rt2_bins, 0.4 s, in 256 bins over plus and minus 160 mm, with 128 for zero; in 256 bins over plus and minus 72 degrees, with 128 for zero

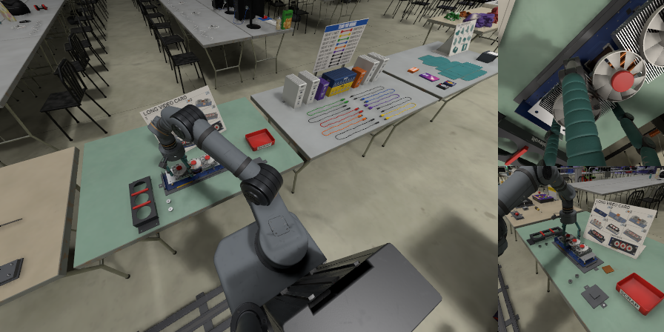R 629 211 56, 0 1 -100, 0 -100 -1, 107. Base. Camera 6 135 799, 52 -28 -81, -46 -89 0

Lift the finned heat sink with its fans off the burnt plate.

0 75 127 143 128 128 128 76 128 128 128
